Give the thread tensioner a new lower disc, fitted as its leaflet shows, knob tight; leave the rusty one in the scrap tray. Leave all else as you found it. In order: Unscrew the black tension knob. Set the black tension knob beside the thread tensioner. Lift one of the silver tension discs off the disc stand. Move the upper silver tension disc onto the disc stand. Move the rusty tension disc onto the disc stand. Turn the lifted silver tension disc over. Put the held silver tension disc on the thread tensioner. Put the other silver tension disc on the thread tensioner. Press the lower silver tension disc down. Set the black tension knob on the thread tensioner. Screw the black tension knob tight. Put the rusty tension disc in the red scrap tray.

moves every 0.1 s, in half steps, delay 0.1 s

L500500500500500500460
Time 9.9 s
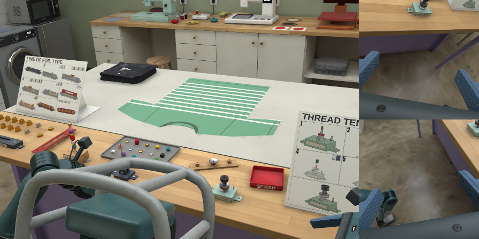C525 R557646400430552550555494583110e604668317 L455643452569560541560484422110e374671419

R499502504497504497500 L504494511499496504460
R495502512493512496500 L510488532495492512460
R492504519488522495500 L517478554491488516464
R489504525484528494500 L523472569489484522500e557428556
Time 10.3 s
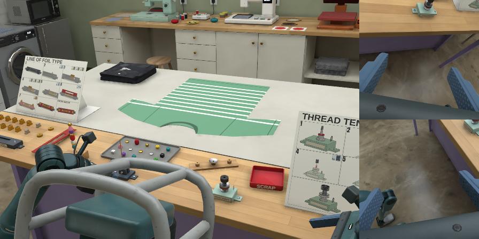C525 R556647401434555552560495580110e605665316 L456641456564564542564486424082e376668422

R491504524481530495500e510434495 L525468573488482524500e554410548
R493504520481528495500 L522468573488480524500e544402537
R492506522484526494500e506508552 L520470572488480524500e543402523
R489506525482528493500 L522468573489480525500e551400520
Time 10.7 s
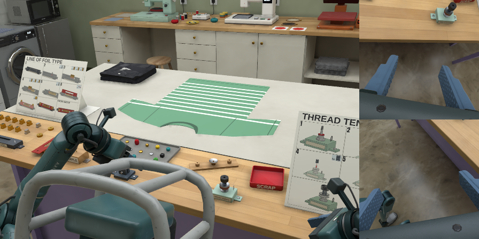C525 R554648406448564556575502567110e607655317 L461635471547577543575491434060e387651432

R488504524482530493500 L522466571489482525500e555404512
R489506525480532493500 L519472561492484519500e555418507
R489508525480532493500 L512480544494488513500e541442501
R488506524480532493500 L505490525e521470500
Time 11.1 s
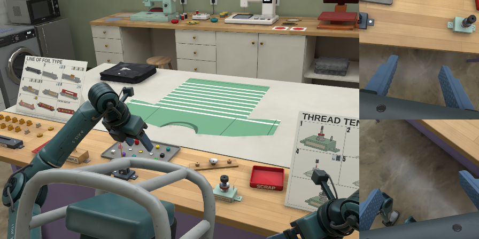C525 R552649412466575556589506545110e607657337 L466628485527587540584499445060e400629435

R488504524481532492500
R489504522481532492500
R485506527481530492460 L500502500500500500500
R475508542480530493460e473458579 Le498500499
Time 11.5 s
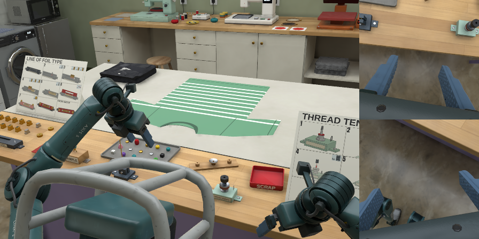C525 R549650417483584551597505523107e603653353 L465628486527587541584500446060e401628435

R462508557480532493460e466440581 Le498498499
R459506565481532492462e460434579
R458506562482528493500e455440572
R467506551487522494500e462448552
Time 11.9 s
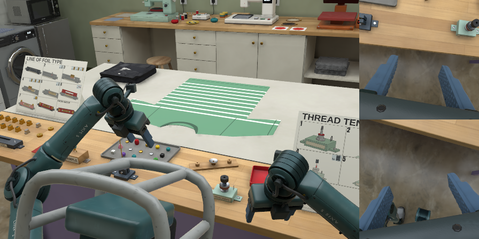C525 R541651429499591541600501500071e595640370 L465628486526588541584500446060e401628435

R478504536491516498500e471456531
R489502517
R496500505
hold
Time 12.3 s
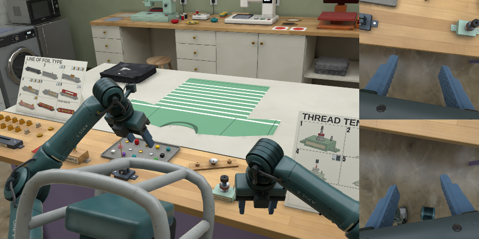C525 R538652434503593537600500493060e591635374 L466628486526588541584500446060e401628435

hold
hold
B503503499
B508508497
B514514494
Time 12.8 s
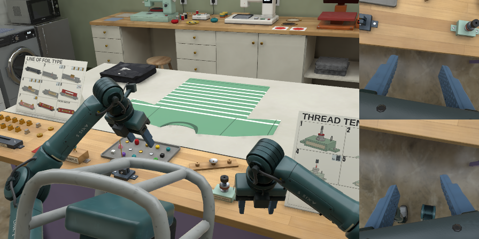C525 R538651435502593538600501492060e591635375 L465628487527587541584500445060e400628437

B519519492
B523524490
B527528488
B531531487
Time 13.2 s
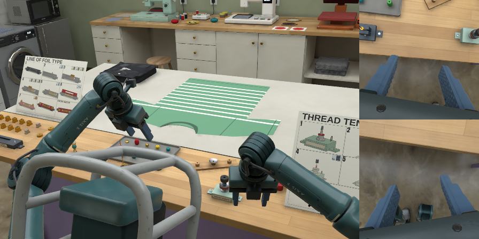C525 R535652444503593538600501490060e588635380 L464628498527587540583500444060e398628446

B534533486
B536536485
B537537484
B538538484
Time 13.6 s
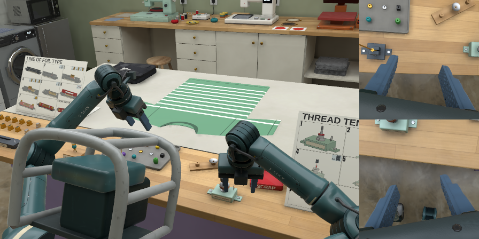C525 R530652461505593537599500485060e579635397 L461628519529588538580500440060e393628473

B537537484
B537537484
B535534485
B533532487
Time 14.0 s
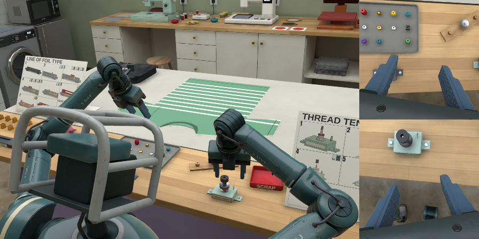C525 R526652478507593537598500481060e572635411 L460628538531588537577500436060e390628496

B529529488
B526527489
B521522490
B517517493
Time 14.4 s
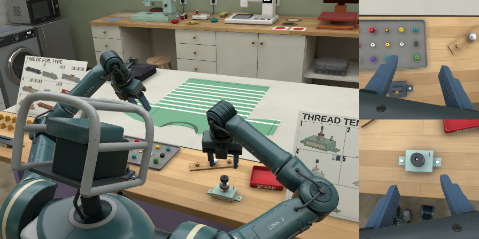C525 R524652489508593537598500478060e568635420 L460628552532588536575500434060e388628509

B512512495
B507507497
hold
hold
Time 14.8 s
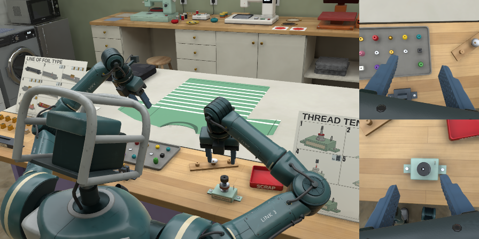C525 R523652494508593536597500477060e566635425 L460628557533588535574500433060e388628517

hold
hold
hold
hold
R502506504486500504484e494488508
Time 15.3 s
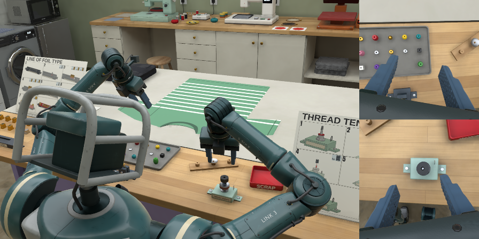C525 R523652494508593537597500477060e566635425 L460628557533588536574500433060e388628517

R504514508474500507500e486476517
R507520514465500507500e479472524
R510524516465500507500e477474528
R511528517467500509500e476478529
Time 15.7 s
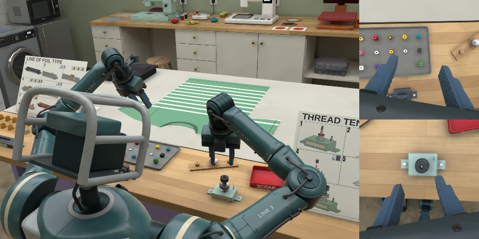C525 R524655496504598518597500477044e562630430 L460628557533588536574500433060e388628517

R509530518469506508500e474480531
R508530515479536506500e481476516
R505528512492568504500e490480505
R505528507498586499500
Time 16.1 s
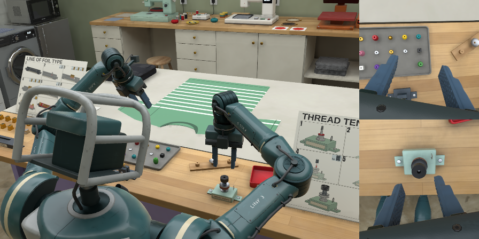C525 R526660499500600500594500467044e559626434 L460628557533588536574500433060e388628517

R502528504498590499500
R500526503498590499500
R500520500500584500500
R501510498500554500500
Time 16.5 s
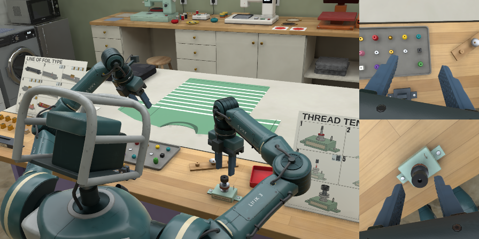C525 R526666500500600500550500413044e559626433 L460628557533588536574500433060e388628517

R501502498
R500500500500504500500
hold
hold
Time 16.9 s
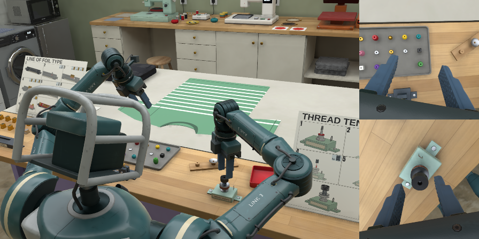C525 R526667500500600500535500406044e559626433 L460628557533588536574500433060e388628517

R498514499500498500490
R497526497
R497528497
R498520499
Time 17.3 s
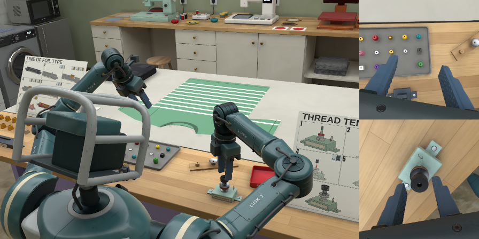C525 R526671500500600500536500407034e560628433 L460628557533588536574500433060e388628517

R498514499
hold
R500502500
R500500500500500500466
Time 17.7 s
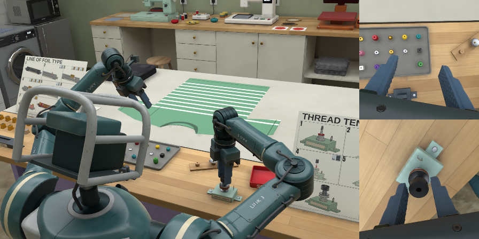C525 R526673499500600500536500407034e560629433 L460628557533588536574500433060e388628517

hold
hold
hold
hold
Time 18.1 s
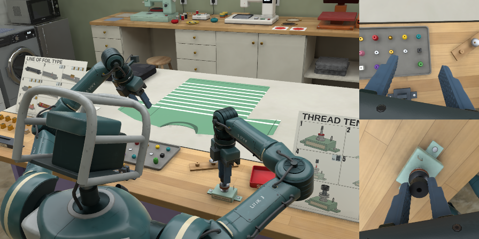C525 R526673500500600500536500407025e560629433 L460628557533588536574500433060e388628517

hold
R500500500500454500500
R500500500500408500500
R500500500502386501500
R500500500502386501500
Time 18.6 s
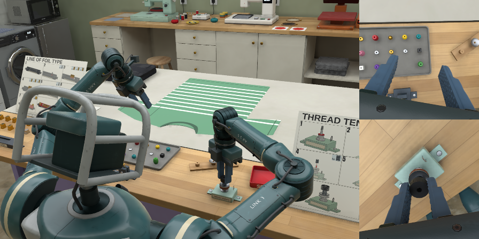C525 R526673500500600500563500422025e560630433 L460628557533588536574500433060e388628517

R500498500503384503500
R500498500503382503500e503504497
R501498498503384503500
R501498498503384503500
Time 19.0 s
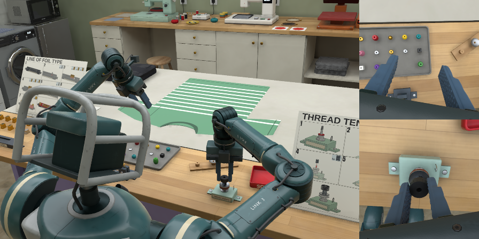C525 R526673500501600499600499493025e560632434 L460628557533588536574500433060e388628517

R501498498503384503500
R501498498503384503500
R501498498502384501500
R501498498502384501500
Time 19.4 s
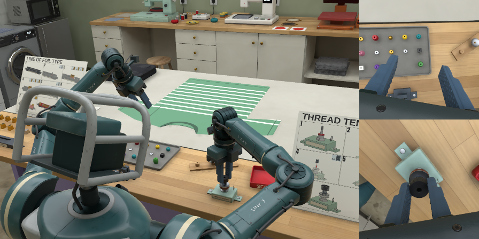C525 R526673500500600500565500576025e561634434 L460628557533588536574500433060e388628517

R501498498502384501500
R501498498502384501500
R501498498502384501500e500500500
R501496498502384501500
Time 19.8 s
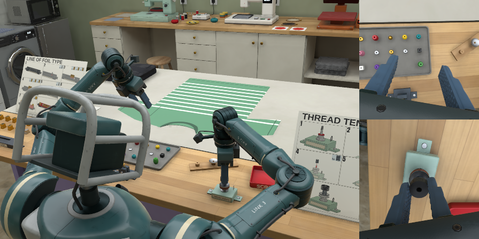C525 R526673500500600500497500600025e561636435 L460628557533588536574500433060e388628517

R501496498502386501500
R501496498503386503500
R501496498503384503500
R501496498504384501500
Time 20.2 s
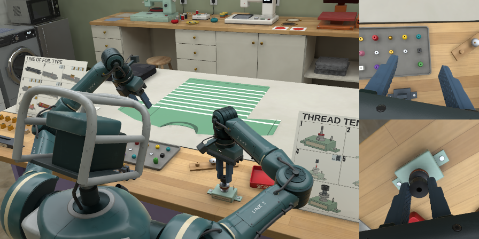C525 R526673500500600499418500557025e560637435 L460628557533588536574500433060e388628517

R501496498504386501500
R500496500502394501500
R501496498502430501500
R501496498502472501500
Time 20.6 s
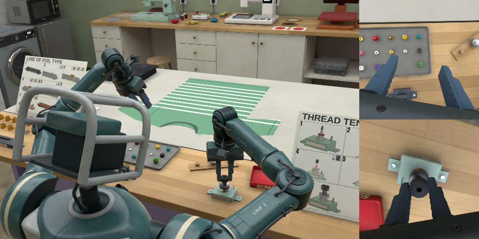C525 R526673500501600500401500483025e560638435 L460628557533588536574500433060e388628517

hold
hold
hold
R500494500
hold
R500492500
R501500498500500500500
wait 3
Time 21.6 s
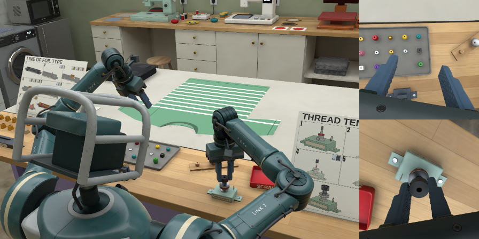C525 R526673500500600501403501477025e561638435 L460628557533588536574500433060e388628517

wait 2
R501500498499502502510
R501500498499510502506
R500500500497548500500e501478493
R500502500498588499500
R500500500498612499500
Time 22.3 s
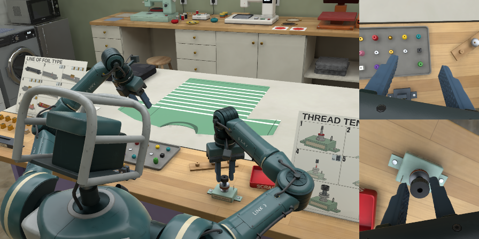C525 R526673499500600500400500491031e561637435 L460628557533588536574500433060e388628517

R498502499497614500500
R499500502497616500500
R499500502498616499500e498488499
R500500500498614499500
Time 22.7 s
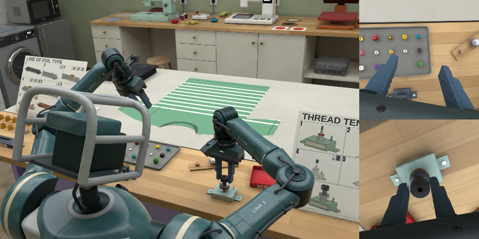C525 R526673500500600500432500573031e560634434 L460628557533588536574500433060e388628517

R500500500498616499500
R500500500497616500500
R500500500498614499500
R500500500498616499500e501486493
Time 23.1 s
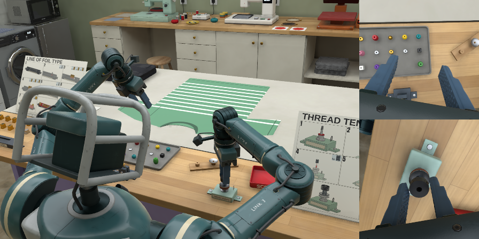C525 R526673500500600500508500600031e560632434 L460628557533588536574500433060e388628517

R500500500498616499500
R500498500498616499500
R500500500498614499500
R498500499498614499500
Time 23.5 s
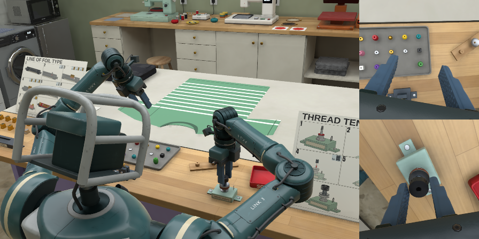C525 R526673500500600500579500561031e560630433 L460628557533588536574500433060e388628517

R500500500497614500500
R500500500499616502500
R500500500498616499500e498484496
R500500500498616499500
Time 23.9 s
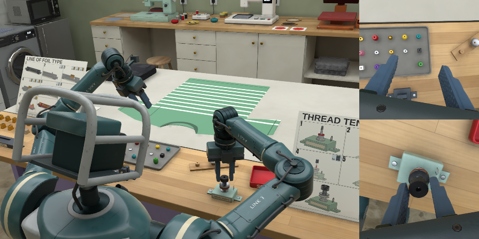C525 R526673500500600500600500494031e560629433 L460628557533588536574500433060e388628517

R499498502498614499500
R500500500497616500500
R500498500497608500469
R500500500498570499500
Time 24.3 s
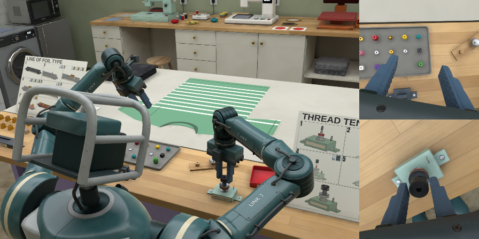C525 R526673499500600500555500416031e560625432 L460628557533588536574500433060e388628517

R500500500500522500500
R500500500500460500500
R500500500502412501500e500506503
R500500500503388500500
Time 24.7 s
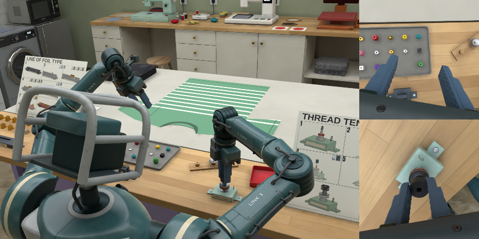C525 R526673500500600500554500416024e559626432 L460628557533588536574500433060e388628517

R500500500503384500500
R500500500503384500500
R500498500503384503500
R500498500503384503500
